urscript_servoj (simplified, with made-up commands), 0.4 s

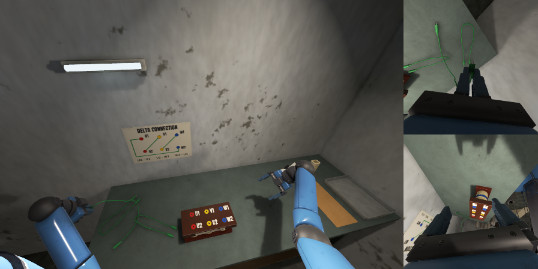R joints 20 42 58 36 -108 -134, 640 -286 270, 3 58 -81, -83 -44 -34, 94. L joints 55 15 109 19 -103 -83, 414 577 288, 45 10 -89, 50 79 34, 12. Torso joints 815. Base. Camera 118 10 960, 82 9 -56, 11 -99 0
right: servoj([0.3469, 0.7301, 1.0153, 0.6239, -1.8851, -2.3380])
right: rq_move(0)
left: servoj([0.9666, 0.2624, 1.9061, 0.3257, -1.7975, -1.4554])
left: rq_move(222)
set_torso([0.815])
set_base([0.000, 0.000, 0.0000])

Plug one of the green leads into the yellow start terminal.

left: servoj([1.1036, 0.3264, 2.0328, 0.6428, -1.8880, -1.2852])
left: rq_move(255)
